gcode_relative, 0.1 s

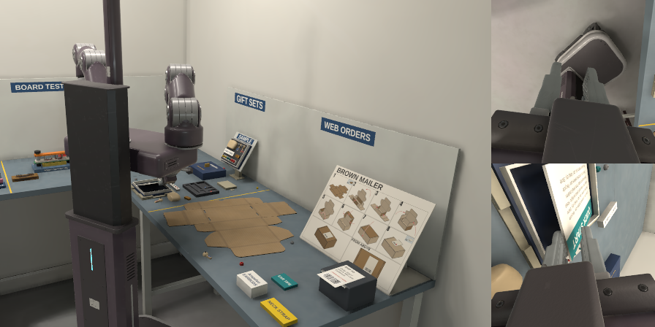R 336 135 69, 40 69 -61, 31 52 80, 22. L 172 373 107, 0 0 -100, 60 -80 0, 30. Base. Camera -1155 -1071 742, 85 45 -29, 48 -88 4

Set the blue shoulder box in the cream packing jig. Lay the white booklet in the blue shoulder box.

T1 G91 G1 X-0.7 Y-1.4 Z-6.6
